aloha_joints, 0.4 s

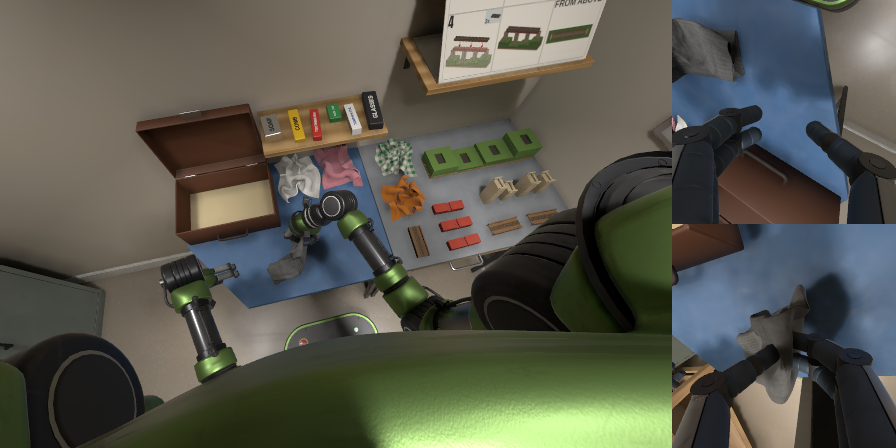R joints -21 -6 104 47 -74 115, 418 17 132, 3 21 -98, -12 -97 -21, 6, tips 0 -12 143, 12 11 146, -12 11 146. L joints 15 -20 113 -15 -84 -88, 370 270 86, 26 -36 -89, -17 89 -41, 42, tips 0 30 145, 12 -29 147, -12 -29 146. Torso joints 756. Base. Camera 90 -14 939, 40 -10 -91, -24 -97 0
[0.267, -0.347, 1.979, -0.268, -1.464, -1.539, 0.33, 0.000, 0.030, 0.145, 0.012, -0.029, 0.147, -0.012, -0.029, 0.146, -0.363, -0.100, 1.824, 0.812, -1.293, 2.004, 0.05, 0.000, -0.012, 0.143, 0.012, 0.011, 0.146, -0.012, 0.011, 0.146, 0.756, 0.000, 0.000, 0.000]

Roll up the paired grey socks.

[0.267, -0.347, 1.979, -0.268, -1.464, -1.539, 0.33, 0.000, 0.030, 0.145, 0.012, -0.029, 0.147, -0.012, -0.028, 0.147, -0.294, -0.140, 1.792, 0.874, -1.247, 1.920, 0.00, 0.000, 0.004, 0.136, 0.012, -0.002, 0.139, -0.012, -0.002, 0.140, 0.756, 0.000, 0.000, 0.000]
